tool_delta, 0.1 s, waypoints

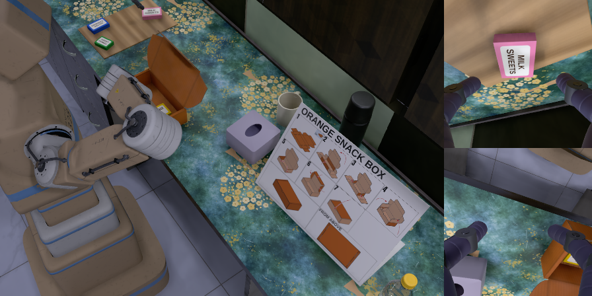R -192 1045 793, 9 99 11, -79 1 61, 63, tips 0 -40 146, 0 39 147. L -325 1117 1577, 47 88 6, -14 0 99, 78, tips 0 48 146, 0 -47 147. Base. Camera 2006, 0 80 60, 100 0 0

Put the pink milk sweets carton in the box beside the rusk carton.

R500500500499500501501t500500500i500500500 L499500500500500500501i500500500 B500500500
